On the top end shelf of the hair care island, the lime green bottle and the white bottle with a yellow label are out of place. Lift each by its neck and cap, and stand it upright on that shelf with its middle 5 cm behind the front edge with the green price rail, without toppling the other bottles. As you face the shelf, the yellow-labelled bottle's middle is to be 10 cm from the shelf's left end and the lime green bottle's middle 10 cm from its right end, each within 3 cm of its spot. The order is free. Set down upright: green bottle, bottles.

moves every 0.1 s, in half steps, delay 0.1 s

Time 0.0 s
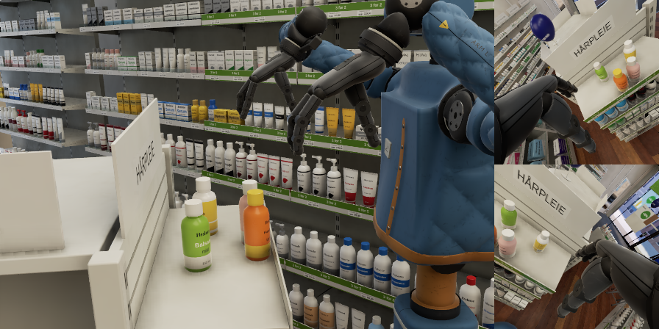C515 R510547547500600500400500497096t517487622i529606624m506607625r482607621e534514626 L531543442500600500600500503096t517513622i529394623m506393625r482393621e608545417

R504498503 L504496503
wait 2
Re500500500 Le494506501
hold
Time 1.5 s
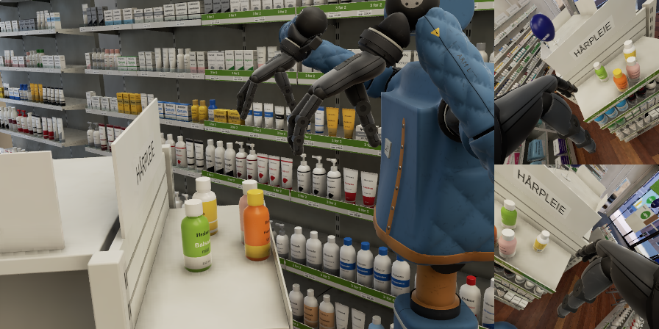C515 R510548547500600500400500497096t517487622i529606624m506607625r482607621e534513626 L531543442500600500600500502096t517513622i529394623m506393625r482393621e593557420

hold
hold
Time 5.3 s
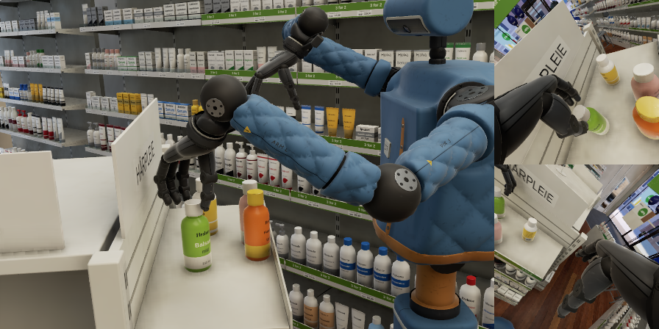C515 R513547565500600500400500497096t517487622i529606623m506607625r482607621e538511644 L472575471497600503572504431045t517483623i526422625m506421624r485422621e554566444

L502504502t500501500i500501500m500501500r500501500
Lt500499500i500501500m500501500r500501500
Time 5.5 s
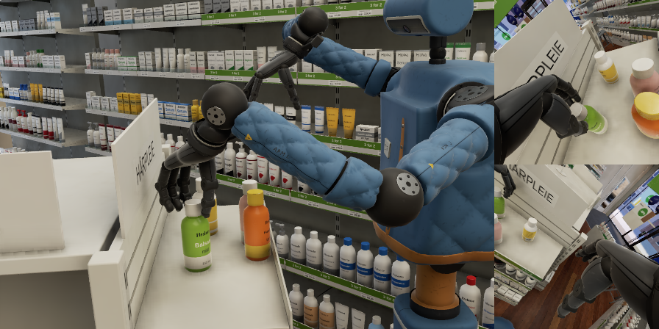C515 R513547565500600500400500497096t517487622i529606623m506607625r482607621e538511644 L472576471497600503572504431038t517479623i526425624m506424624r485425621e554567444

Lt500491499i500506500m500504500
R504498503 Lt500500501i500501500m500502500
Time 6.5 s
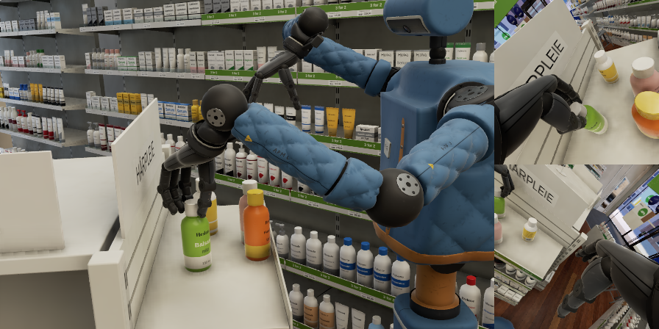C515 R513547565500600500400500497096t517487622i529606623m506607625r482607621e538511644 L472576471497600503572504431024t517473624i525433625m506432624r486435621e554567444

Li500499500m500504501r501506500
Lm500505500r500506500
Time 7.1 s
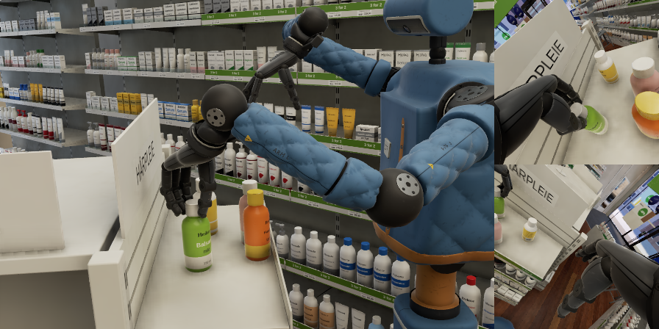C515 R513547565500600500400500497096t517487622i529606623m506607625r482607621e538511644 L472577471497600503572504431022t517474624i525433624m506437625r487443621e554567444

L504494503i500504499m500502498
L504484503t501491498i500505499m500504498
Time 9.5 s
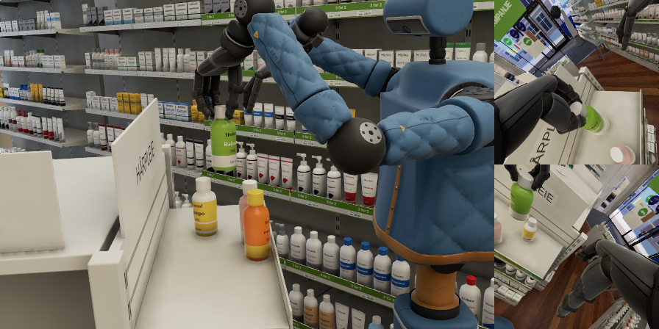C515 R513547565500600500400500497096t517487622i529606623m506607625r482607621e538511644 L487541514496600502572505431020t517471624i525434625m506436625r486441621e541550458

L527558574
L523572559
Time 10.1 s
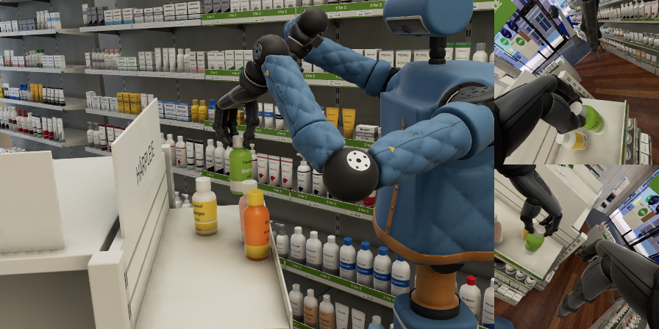C515 R513547565500600500400500497096t517487622i529606623m506607625r482607621e538511644 L493564531496600503572505431020t517471624i525434625m506436625r486441621e543566460

L503550505
L504538503
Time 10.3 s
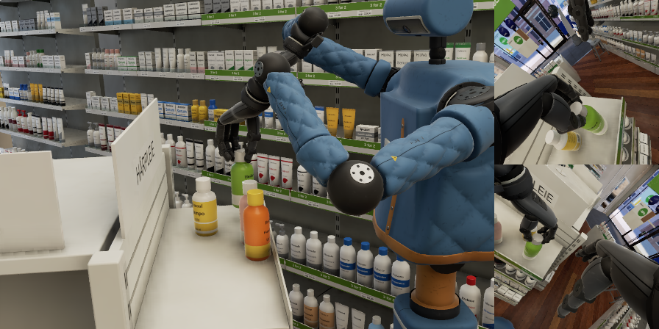C515 R513547565500600500400500497096t517487622i529606623m506607625r482607621e538511644 L493571532496600503572505431020t517471624i525434625m506436625r486441621e544570459

L504524501
L502512500
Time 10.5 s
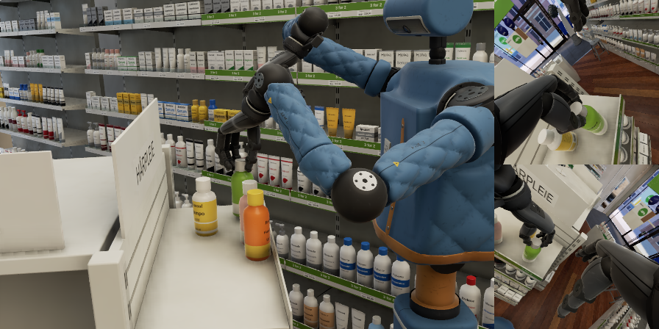C515 R513547565500600500400500497096t517487622i529606623m506607625r482607621e538511644 L493576532496600503572505431020t517471624i525434625m506436625r486441621e545572458

L502504500
hold
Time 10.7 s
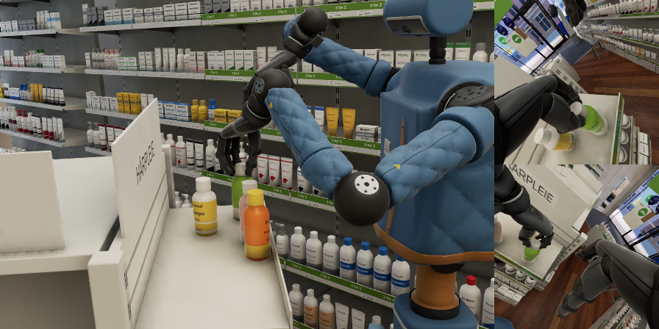C515 R513547565500600500400500497096t517487622i529606623m506607625r482607621e538511644 L493576532496600503572505431020t517471624i525434625m506436625r486441621e545572458

hold
L502504500t501489497i499507498m500504499
L504504501500504500500t500496499i500502499m500501499
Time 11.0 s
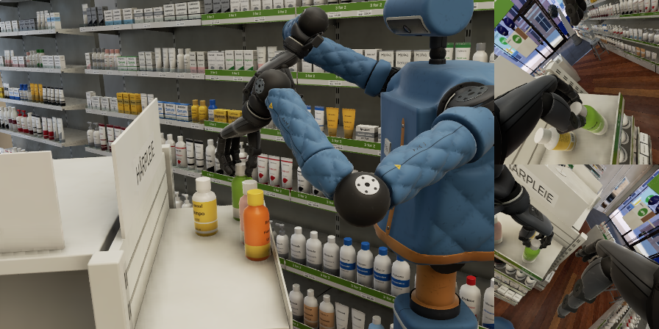C515 R513547565500600500400500497096t517487622i529606623m506607625r482607621e538511644 L493577532496600503572505431020t517471624i525434625m506436625r486441621e545572458

L504504503t500501500i500499500m500499500
Lt500501500i500498500r500498500
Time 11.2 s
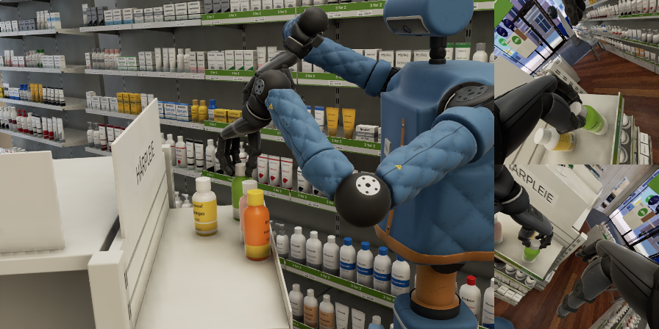C515 R513547565500600500400500497096t517487622i529606623m506607625r482607621e538511644 L493577532496600503571505430022t516472624i525433625m506436625r486441621e546572458

Lt500502500i500498500m500498500r500497500
Lt501502500i500497500m500497500r500496500
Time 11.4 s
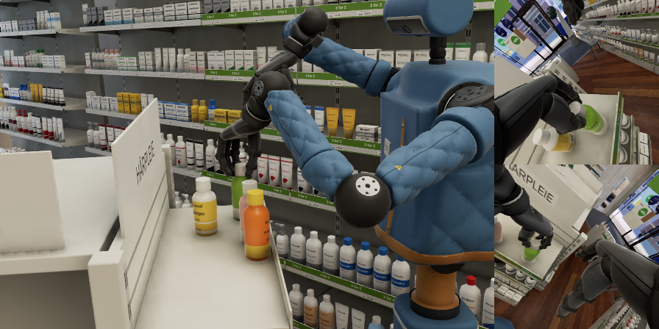C515 R513547565500600500400500497096t517487622i529606623m506607625r482607621e538511644 L493577532496600503571505430024t516474624i525432625m506435625r486439621e546573458

L504494501t501505500i500495500m500493500r499493500
L504482501t500510500i501490500m500489500r499486500
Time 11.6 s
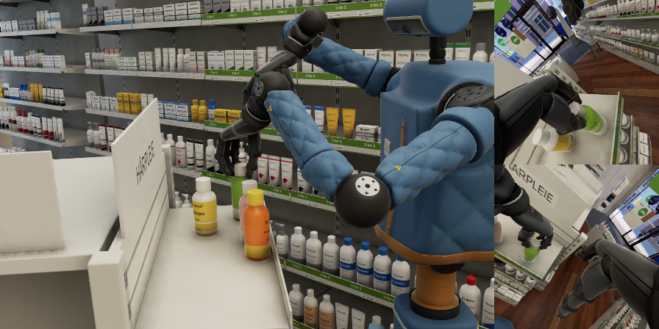C515 R513547565500600500400500497096t517487622i529606623m506607625r482607621e538511644 L493577532496600503571505430028t517476624i526430625m506432625r486436621e546573458

L500464498t500513500i501487500m500486500r498482500
L492446490500494500500i501491500
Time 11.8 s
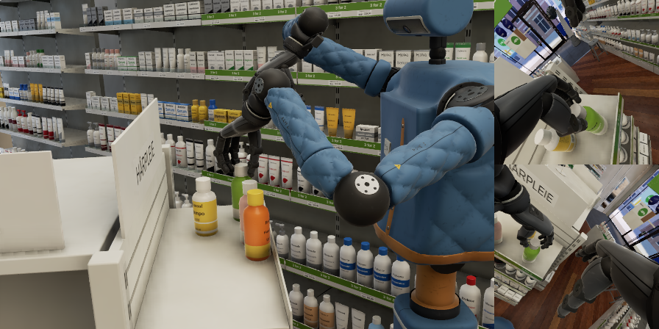C515 R513547565500600500400500497096t517487622i529606623m506607625r482607621e538511644 L493574532496600503571505430044t517483624i526422625m506423625r485425622e545571459

L479436480500488500500
L459448460500482500500
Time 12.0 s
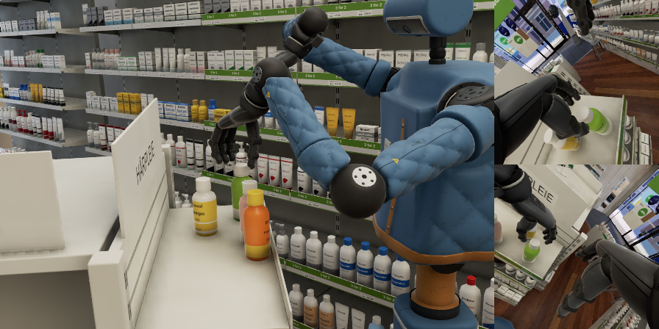C515 R513547565500600500400500497096t517487622i529606623m506607625r482607621e538511644 L489566528496600503575505434054t517488624i527418625m506418625r484418621e543566459

L440468442500478500500
L433488435500476500500
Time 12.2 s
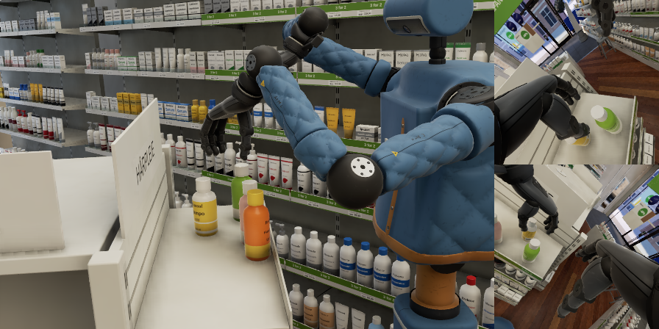C515 R513547566500600500400500497096t517487622i529606623m506607625r482607621e538511644 L484564523496600503580505440054t517488624i527418625m506418625r484418621e543563459

L438500438500478500500
L457506455500482500500
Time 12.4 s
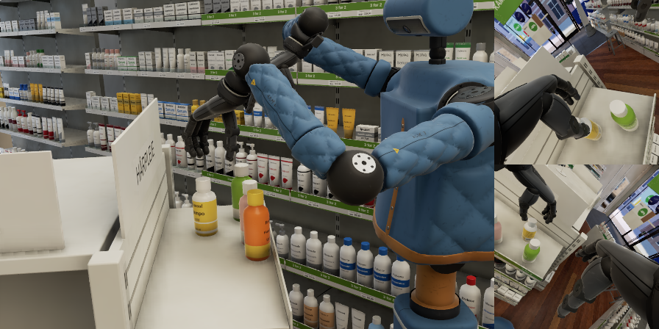C515 R513547565500600500400500497096t517487622i529606623m506607625r482607621e538511644 L476564516497600503584504447054t517488624i527418625m506418625r484418621e543562458

L478508478498486500500
L493506493
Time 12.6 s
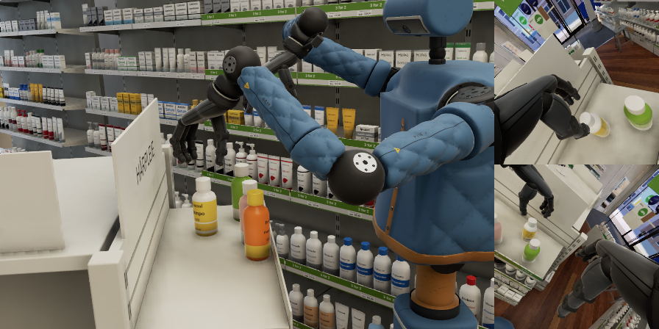C515 R513547565500600500400500497096t517487622i529606623m506607625r482607621e538511644 L473565513497600502587504451054t517488624i527418625m506418625r484418621e543562458

L500500500500498502500
hold
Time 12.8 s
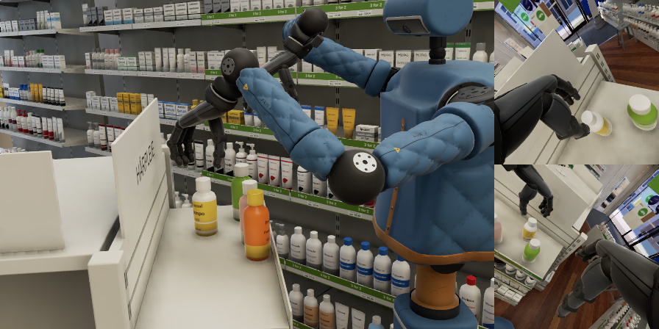C515 R513547565500600500400500497096t517487622i529606623m506607625r482607621e538511644 L473565512497600502588504452054t517488624i527418625m506418625r484418621e543562457

hold
L504514503t500498500i500502500m500502500r500502500
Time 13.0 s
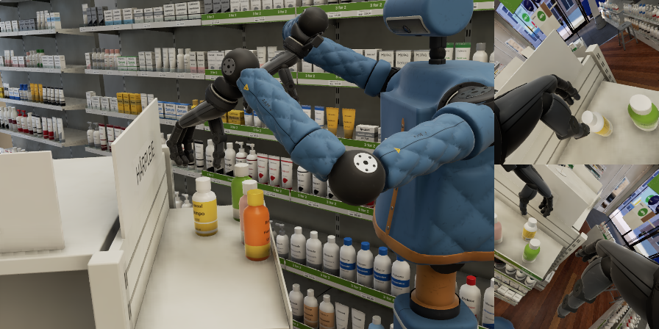C515 R513547565500600500400500497096t517487622i529606623m506607625r482607621e538511644 L473565512496600502588504452054t517488624i527418625m506418625r484418621e543562457

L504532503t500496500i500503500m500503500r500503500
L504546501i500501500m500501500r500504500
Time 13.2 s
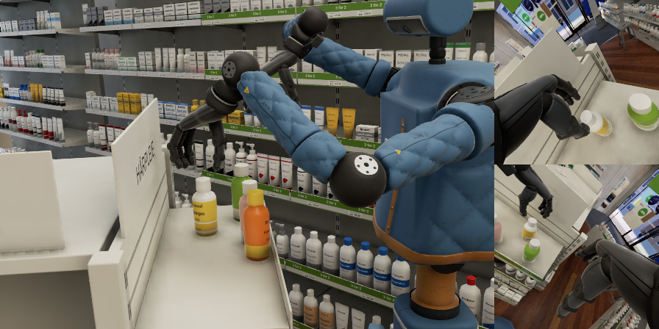C515 R513547565500600500400500497096t517487622i529606623m506607625r482607621e538511644 L473569513496600502588504452051t517487624i527419625m506419625r484420621e544564457

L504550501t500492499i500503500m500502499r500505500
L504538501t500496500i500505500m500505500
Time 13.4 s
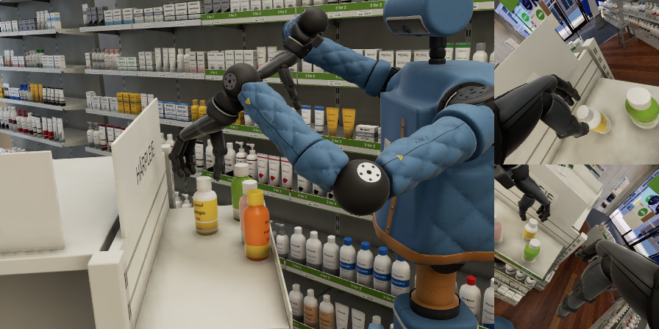C515 R513547565500600500400500497096t517487622i529606623m506607625r482607621e538511644 L473576512496600502588504452045t517482623i526421625m506421625r485423621e545568456

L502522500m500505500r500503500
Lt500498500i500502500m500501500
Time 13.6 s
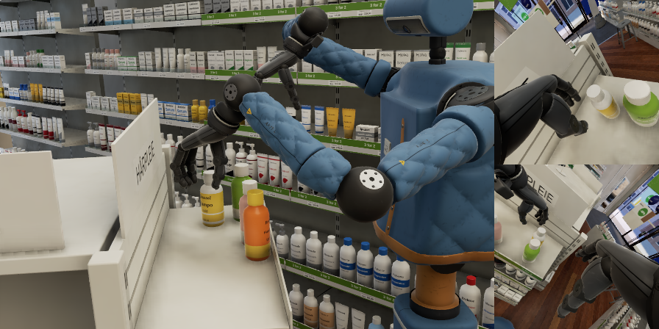C515 R513547565500600500400500497096t517487622i529606623m506607625r482607621e538511644 L473578512496600502588504452041t517481624i526424625m506424625r485424621e546569455

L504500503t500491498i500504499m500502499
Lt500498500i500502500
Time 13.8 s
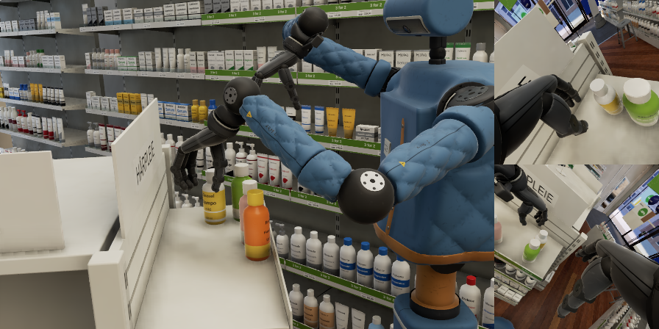C515 R513547565500600500400500497096t517487622i529606623m506607625r482607621e538511644 L473578512496600502588504452038t517479623i526425625m506424624r485425621e546570455

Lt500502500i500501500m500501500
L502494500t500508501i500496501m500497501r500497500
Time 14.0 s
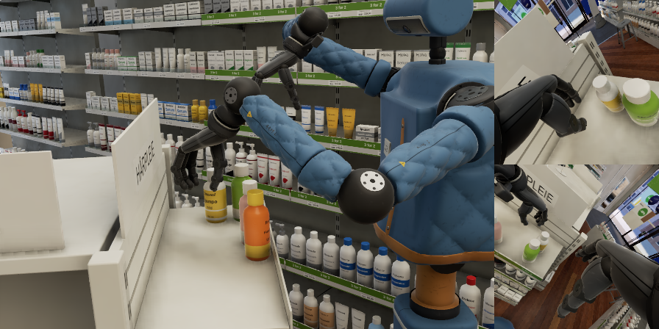C515 R513547565500600500400500497096t517487622i529606623m506607625r482607621e538511644 L473578513496600502588504452036t517478623i526426625m506425624r485425621e546570455

L502484500t500511500i501492500m500493500r499493500
L504470503m500493500
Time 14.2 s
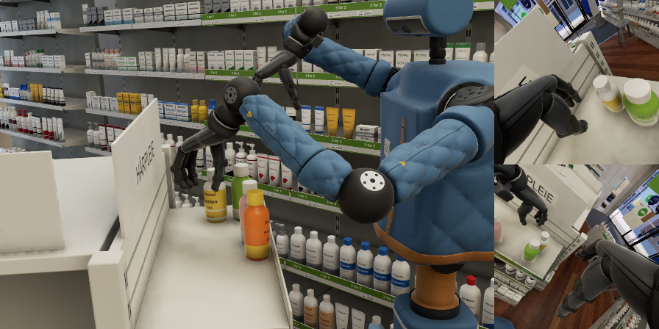C515 R513547565500600500400500497096t517487622i529606623m506607625r482607621e538511644 L473577512496600502588504452045t517483623i526423625m506422625r485422621e546569456

L504452509500504500500t500505500
L507438518500510500500
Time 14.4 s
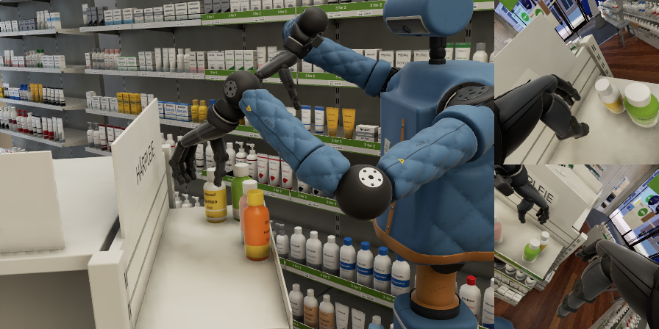C515 R513547565500600500400500497096t517487622i529606623m506607625r482607621e538511644 L473572513496600502587504451053t517488623i527419625m506418624r484418621e545566457

L513444541500516500500
L517460562500520500500e476472532
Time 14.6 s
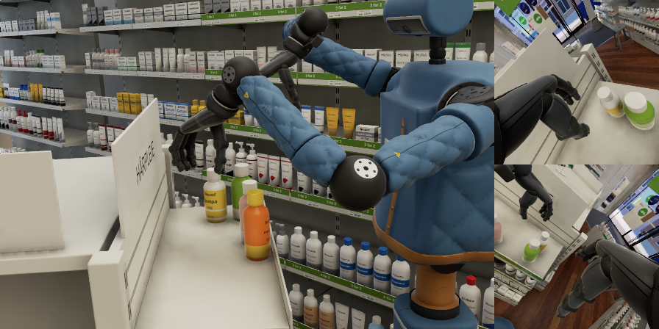C515 R513547565500600500400500497096t517487622i529606623m506607625r482607621e538511644 L474566517496600503584504446054t517489623i527418625m506418624r484418621e542563459

L518480568500522500500
L516494564500522500500
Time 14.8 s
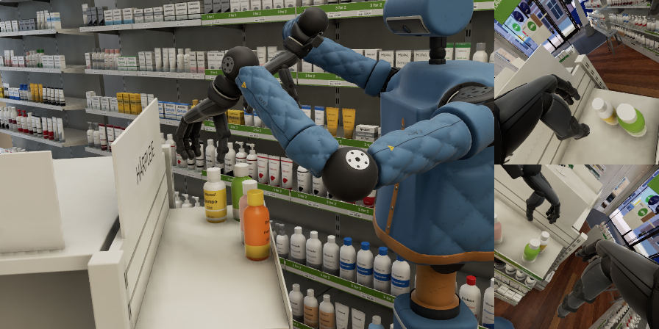C515 R513547565500600500400500497096t517487622i529606623m506607625r482607621e538511644 L476564524497600503579504439054t517489623i527418625m506418624r484418621e540561463

L512504545500518500500
L508506524500512502500
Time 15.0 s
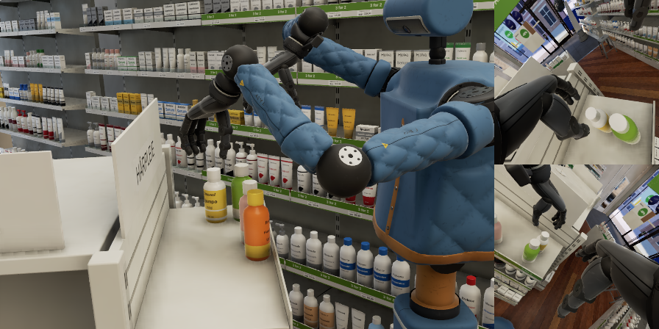C515 R513547566500600500400500497096t517487622i529606623m506607625r482607621e538511644 L477564530497600503575504433054t517488623i527418625m506418624r484418621e539561466

L506504509500506500500
hold
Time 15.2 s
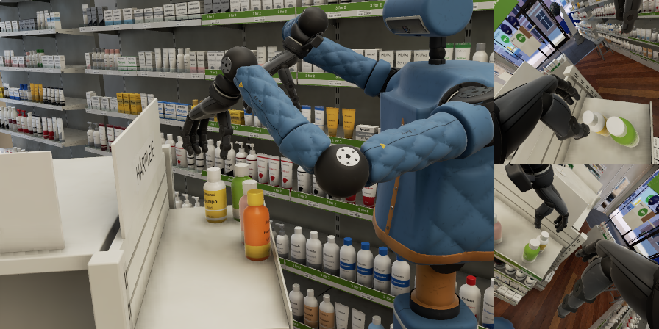C515 R513547565500600500400500497096t517487622i529606623m506607625r482607621e538511644 L477565531497600503573504431054t517488623i527418625m506418624r484418621e538561466

hold
hold
L502514500t500496500i500501500r500502500
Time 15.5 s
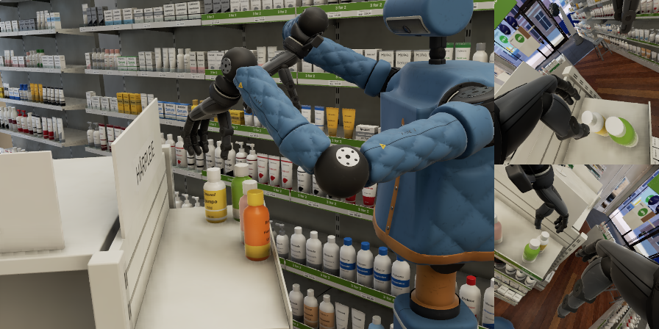C515 R513547565500600500400500497096t517487622i529606623m506607625r482607621e538511644 L477565531497600503573504431054t517488623i527418625m506418624r484418621e538561466

L502534500502502502500t500492500i500503500m500502500r500504500
L502546498t500496500i500504500m500505500
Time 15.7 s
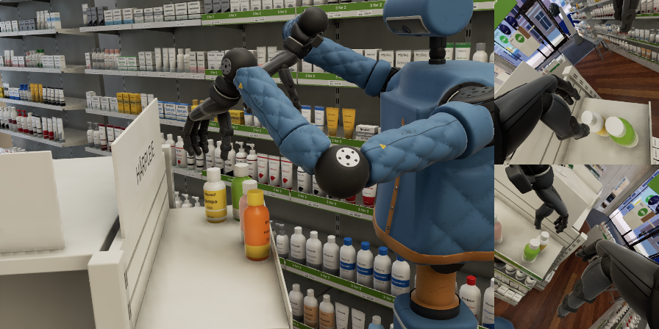C515 R513547566500600500400500497096t517487622i529606623m506607625r482607621e538511644 L477568531497600503573504431052t517487623i527419625m506418624r484419621e539564465

L502548498t500496500i500502500m500502500r500505500
L504538501t500499500i500502500m500501500r500502500
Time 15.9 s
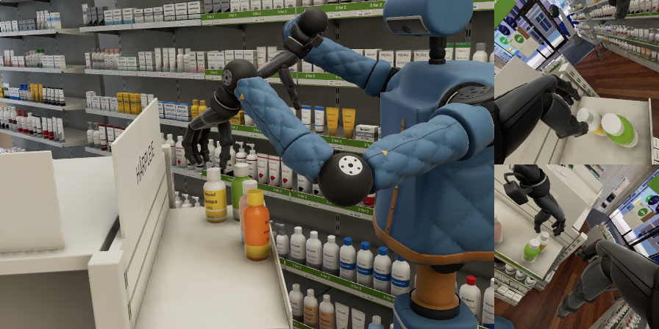C515 R513547565500600500400500497096t517487622i529606623m506607625r482607621e538511644 L477575531496600504572505431045t517483623i526421625m506421624r485422621e541568464

L504524503t500501500i500501500m500501500r500503500
Lt500496500i500503500m500502500
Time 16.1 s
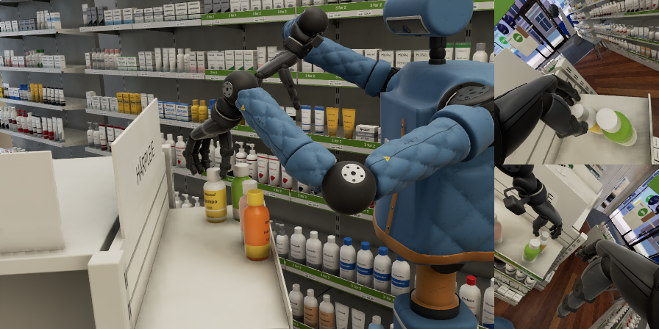C515 R513547565500600500400500497096t517487622i529606623m506607625r482607621e538511644 L477577531496600504572505431045t517482624i526422625m506421624r485424621e542570464

L502500500t500499500i500502500
Lt500498500i500501500
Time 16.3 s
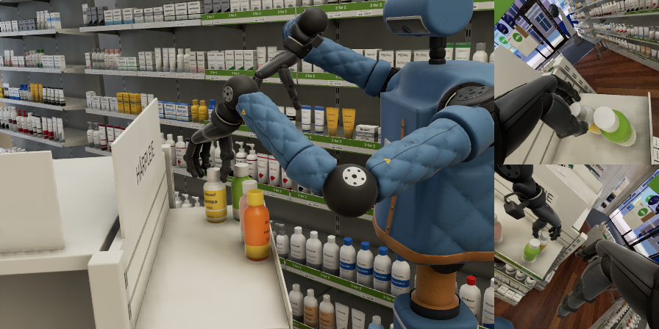C515 R513547565500600500400500497096t517487622i529606623m506607625r482607621e538511644 L477578531496600504572505431042t517481624i526423625m506422624r485425621e542570464

Lt500493499i500504500m500503500
Lt499500500i500501500m500501500
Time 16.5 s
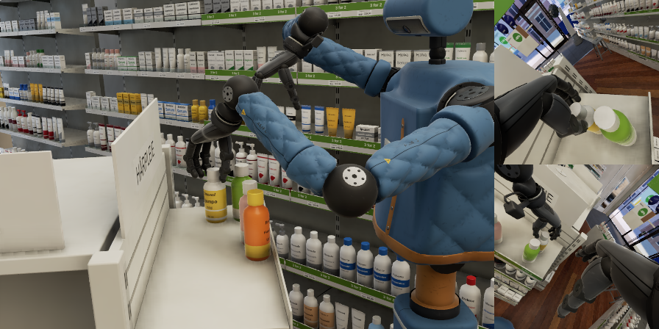C515 R513547565500600500400500497096t517487622i529606623m506607625r482607621e538511644 L477578531496600504572505431039t517479623i526425625m506423624r485425621e542570464

Lt500494500i500504500m500502500
Lt500498500i500504500m500505500r501506500
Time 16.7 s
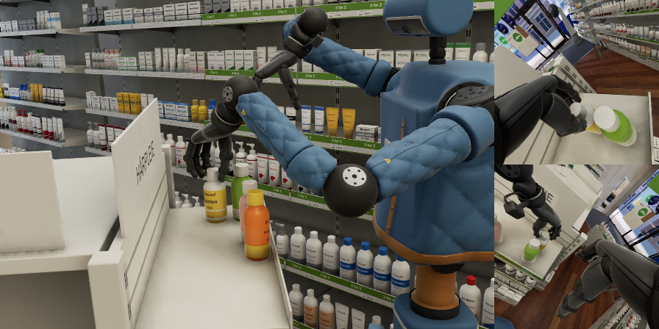C515 R513547565500600500400500497096t517487622i529606623m506607625r482607621e538511644 L477578531496600504572505431034t517477623i526427625m506425624r485425621e542570464

Lt500497500i500505500
Lt500497500i500505500m500505500r501506500
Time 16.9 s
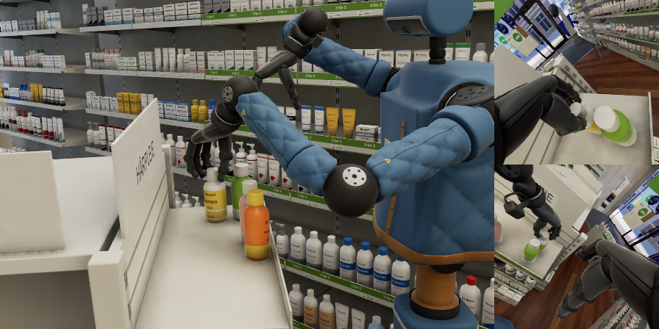C515 R513547565500600500400500497096t517487622i529606623m506607625r482607621e538511644 L477578531496600504572505431029t517475623i526430625m506429624r485430621e542570464

Li500505500m500505500r501506500
Lt500497500i500505500m500505500r501506500
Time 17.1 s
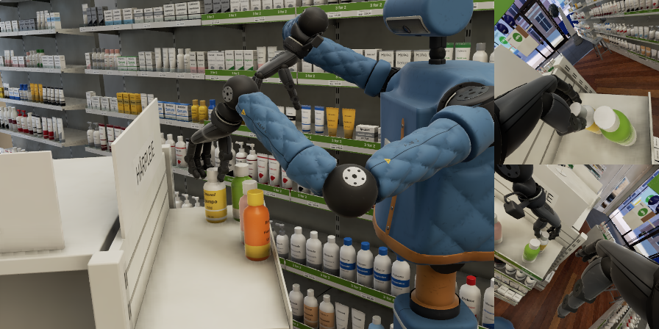C515 R513547565500600500400500497096t517487622i529606623m506607625r482607621e538511644 L477578531496600504572505431025t517474623i525433625m506432625r486434621e542570464

Lt500499500i500505500m500505500r501506500
Lt500501500i500499500m500505500r501506499
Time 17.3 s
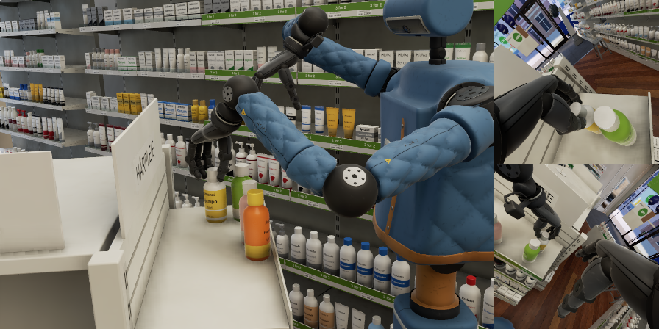C515 R513547565500600500400500497096t517487622i529606623m506607625r482607621e538511644 L477578531496600504572505431023t517474624i525434625m506434624r486437621e542570464

Li500499500m500505500r501506499
Lt500501500m500502500r501506500
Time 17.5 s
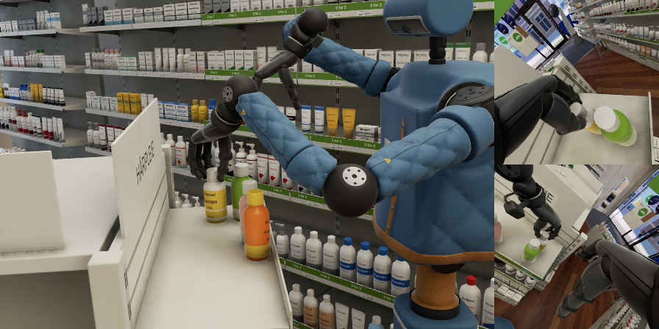C515 R513547565500600500400500497096t517487622i529606623m506607625r482607621e538511644 L477578531496600504572505431024t517475624i525433625m506437625r486441621e542570464

Lt501493499i500505499m500500499r500501500
Lt501489498i499507499m500500499
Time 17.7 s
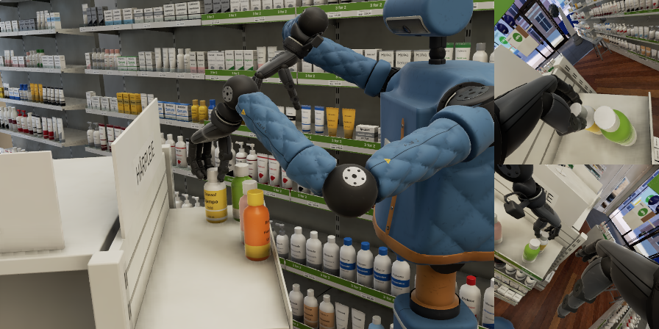C515 R513547565500600500400500497096t517487622i529606623m506607625r482607621e538511644 L477578531496600504572505431023t517475624i525434625m506436625r487443621e542570464

Lt501491498i500505499r500498500
L504492501t501492498i500505498m500502499
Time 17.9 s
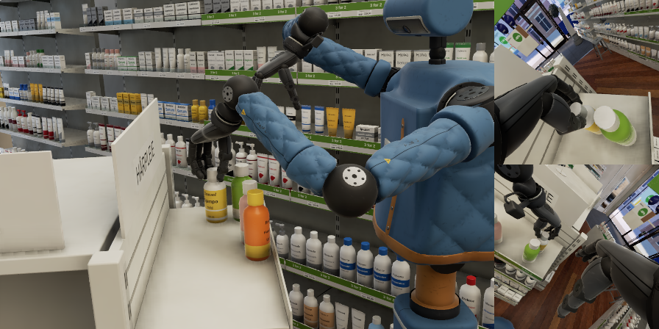C515 R513547565500600500400500497096t517487622i529606623m506607625r482607621e538511644 L477578531496600504572505431021t517473623i525435625m506436624r486442621e542570464

L504480501t501491498i499507498m500503499
L502464502t501490498
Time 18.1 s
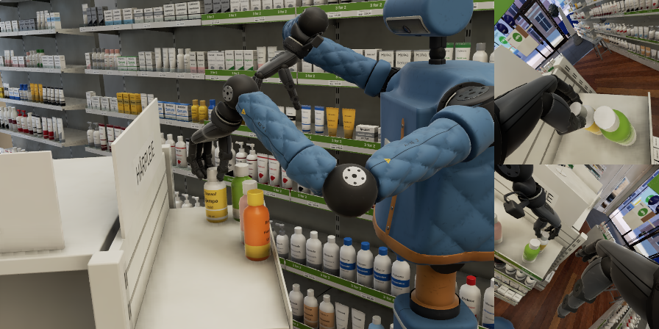C515 R513547565500600500400500497096t517487622i529606623m506607625r482607621e538511644 L477577531496600503572505431021t517473623i525435624m506436624r486441621e541569464

L502450502
L504450501t501488497i499508498m500504499
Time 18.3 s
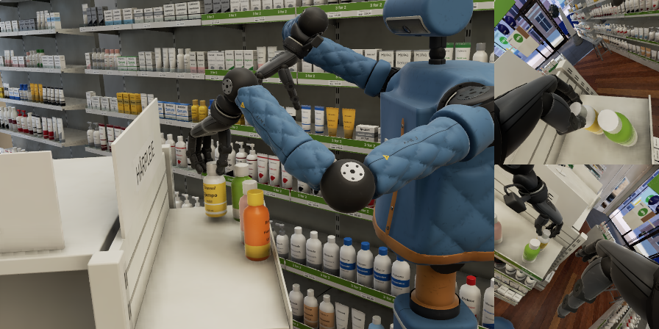C515 R513547565500600500400500497096t517487622i529606623m506607625r482607621e538511644 L477572531496600504572505431021t516472623i525435625m506436624r486441621e540566465

L504462501t501487497i499509498
L502478500t502485496i499510497
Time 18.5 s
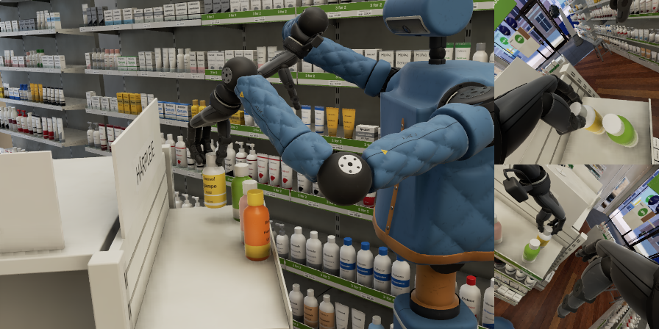C515 R513547565500600500400500497096t517487622i529606623m506607625r482607621e538511644 L477568531496600504572505431020t516472623i525435625m506436624r486441621e539564465

hold
hold
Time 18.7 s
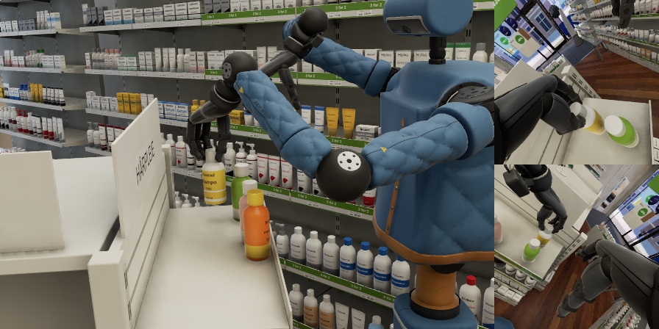C515 R513547565500600500400500497096t517487622i529606623m506607625r482607621e538511644 L477567531496600504572505431020t516472623i525435625m506436624r486441621e539563466

hold
hold
L503496484
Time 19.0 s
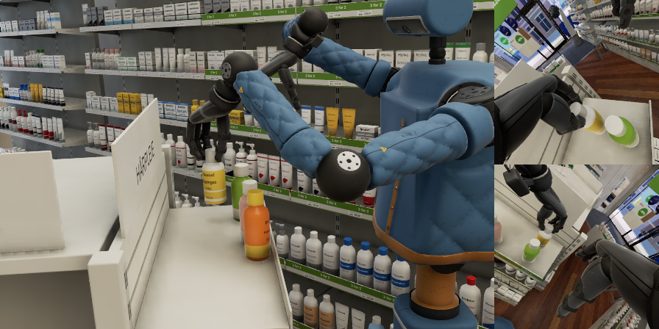C515 R513547565500600500400500497096t517487622i529606623m506607625r482607621e538511644 L477567531496600504572505431020t516472623i525435625m506436624r486441621e539563466

L503496464
L502498433
